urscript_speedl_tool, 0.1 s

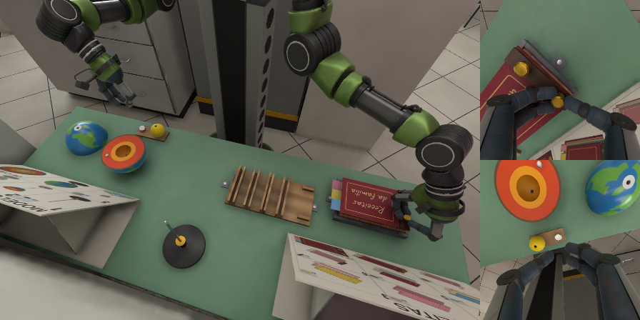R -353 507 545, 0 100 0, -89 0 45, 17, tips 0 -18 145, 12 16 146, -12 16 146. L 410 606 213, 0 100 1, 39 1 -92, 9, tips 0 13 129, 12 -13 131, -12 -13 131. Base. Camera 653, -1 83 55, 100 1 0

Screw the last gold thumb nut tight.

speedl(in_tool([0.000, 0.000, 0.000, 0.00, 0.00, 0.00]), a=5) # right
rq_move(220) # right
set_thumb([0.000, 0.000, 0.000]) # right
set_index([0.000, 0.000, 0.000]) # right
set_middle([0.000, 0.000, 0.000]) # right
speedl(in_tool([-0.002, -0.002, 0.001, -0.02, 0.00, 1.74]), a=5) # left
rq_move(255) # left
set_thumb([0.000, 0.000, 0.000]) # left
set_index([0.000, 0.000, 0.000]) # left
set_middle([0.000, 0.000, 0.000]) # left
set_base([0.000, 0.000, 0.00])
